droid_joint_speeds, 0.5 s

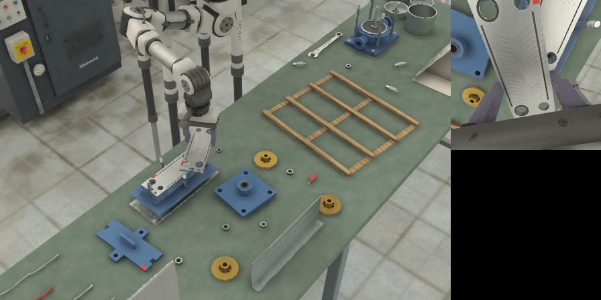R joints 85 110 -90 93 -69 89 50, 666 -318 152, 0 0 -100, -68 -73 0, 69. Torso joints 613. Base. Camera 1719 -847 1280, -61 36 -71, 52 85 -2

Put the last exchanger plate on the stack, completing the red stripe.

[-0.02, -0.01, -0.17, -0.36, 0.01, -0.04, 0.60, 0.46, 0.000, 0.000, 0.000, 0.000]
